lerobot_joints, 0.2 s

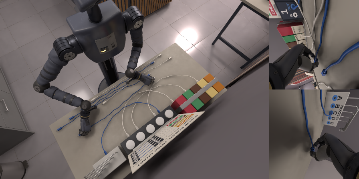R joints -5 55 -32 114 -21 -75 28, 424 -446 881, 8 -81 -58, 99 13 -5, 2, tips 16 35 124, 16 60 125, 7 44 69, -10 40 62, -21 39 56. L joints -11 12 -41 117 -59 -102 15, 332 230 882, -12 80 -59, -99 -11 5, 3, tips 16 -34 124, 16 -59 125, 6 -44 69, -10 -40 61, -21 -40 55. Torso joints 798. Base. Camera 718 -151 1937, -34 18 -92, 52 85 -2
{"right_j1.pos": -5.4, "right_j2.pos": 55.1, "right_j3.pos": -32.1, "right_j4.pos": 114.4, "right_j5.pos": -20.9, "right_j6.pos": -74.7, "right_j7.pos": 27.8, "right_grip.pos": 2, "right_thumb_x.pos": 16.3, "right_thumb_y.pos": 35.1, "right_thumb_z.pos": 123.6, "right_index_x.pos": 16.2, "right_index_y.pos": 60.5, "right_index_z.pos": 125.2, "right_middle_x.pos": 6.8, "right_middle_y.pos": 44.0, "right_middle_z.pos": 69.2, "right_ring_x.pos": -9.9, "right_ring_y.pos": 39.9, "right_ring_z.pos": 61.7, "right_little_x.pos": -20.9, "right_little_y.pos": 39.5, "right_little_z.pos": 56.1, "left_j1.pos": -10.7, "left_j2.pos": 12.2, "left_j3.pos": -41.2, "left_j4.pos": 116.8, "left_j5.pos": -59.2, "left_j6.pos": -101.7, "left_j7.pos": 15.4, "left_grip.pos": 3, "left_thumb_x.pos": 15.9, "left_thumb_y.pos": -33.7, "left_thumb_z.pos": 124.1, "left_index_x.pos": 15.6, "left_index_y.pos": -59.0, "left_index_z.pos": 125.5, "left_middle_x.pos": 6.5, "left_middle_y.pos": -43.8, "left_middle_z.pos": 69.3, "left_ring_x.pos": -9.8, "left_ring_y.pos": -40.3, "left_ring_z.pos": 61.1, "left_little_x.pos": -20.8, "left_little_y.pos": -40.2, "left_little_z.pos": 55.2, "t1.pos": 798.2, "forward.pos": 0.0, "left.pos": 0.0, "turn_left.pos": 0.0}

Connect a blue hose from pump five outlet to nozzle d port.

{"right_j1.pos": -5.4, "right_j2.pos": 56.6, "right_j3.pos": -30.9, "right_j4.pos": 117.1, "right_j5.pos": -18.9, "right_j6.pos": -76.5, "right_j7.pos": 26.5, "right_grip.pos": 0, "right_thumb_x.pos": 15.3, "right_thumb_y.pos": 42.1, "right_thumb_z.pos": 121.6, "right_index_x.pos": 16.5, "right_index_y.pos": 53.4, "right_index_z.pos": 123.0, "right_middle_x.pos": 6.8, "right_middle_y.pos": 44.0, "right_middle_z.pos": 66.3, "right_ring_x.pos": -9.9, "right_ring_y.pos": 39.9, "right_ring_z.pos": 58.8, "right_little_x.pos": -20.9, "right_little_y.pos": 39.4, "right_little_z.pos": 54.7, "left_j1.pos": -10.1, "left_j2.pos": 11.9, "left_j3.pos": -41.2, "left_j4.pos": 119.5, "left_j5.pos": -59.8, "left_j6.pos": -103.5, "left_j7.pos": 12.4, "left_grip.pos": 0, "left_thumb_x.pos": 15.9, "left_thumb_y.pos": -40.7, "left_thumb_z.pos": 122.1, "left_index_x.pos": 16.6, "left_index_y.pos": -52.0, "left_index_z.pos": 123.4, "left_middle_x.pos": 6.5, "left_middle_y.pos": -43.7, "left_middle_z.pos": 66.4, "left_ring_x.pos": -9.8, "left_ring_y.pos": -40.3, "left_ring_z.pos": 59.1, "left_little_x.pos": -20.8, "left_little_y.pos": -39.9, "left_little_z.pos": 53.8, "t1.pos": 798.4, "forward.pos": 0.1, "left.pos": 0.0, "turn_left.pos": 0.0}
